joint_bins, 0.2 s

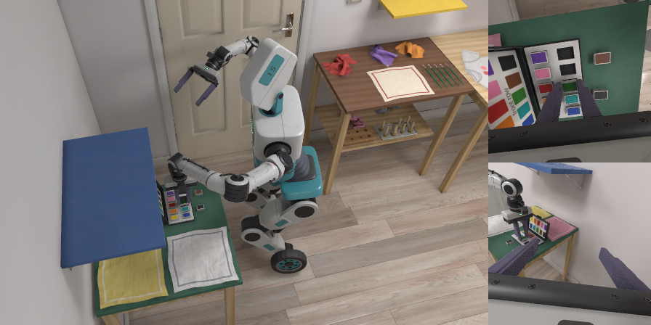R joints 106 79 -70 134 -81 46 -161, 434 -134 1081, 63 68 -38, 73 -68 0, 128. L joints -52 133 50 103 113 -76 -34, 457 267 834, 0 0 -100, -98 -21 0, 31. Torso joints 205. Base. Camera 263 1407 2419, -4 -65 -76, -100 5 1

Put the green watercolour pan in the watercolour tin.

128 128 128 128 128 128 128 255 127 128 128 128 127 129 128 56 128 128 128 128
